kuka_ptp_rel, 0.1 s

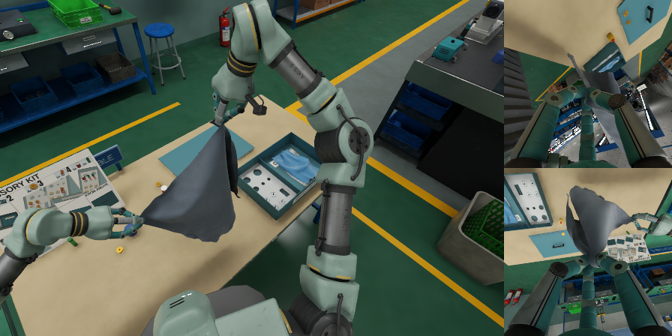R joints 129 26 -83 65 -117 139 96, 513 -148 645, 19 23 -95, 13 96 26, 0, tips 0 -5 148, 9 4 149, -6 4 149. L joints 61 54 -44 119 -107 83 44, 469 136 347, 21 -71 -67, 97 20 9, 1, tips 0 4 148, 8 -7 148, -8 -7 148. Torso joints 454. Base. Camera 14 -30 1062, 59 -25 -77, -33 -94 5

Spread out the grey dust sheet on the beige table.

R: PTP_REL {A1 -0.40, A2 0.75, A3 0.48, A4 0.94, A5 0.34, A6 -0.43, A7 -0.45}
R: GRIP(8.8)
L: PTP_REL {A1 1.59, A2 0.37, A3 -0.37, A4 -0.47, A5 0.06, A6 1.59, A7 -0.89}
L: GRIP(1.8)
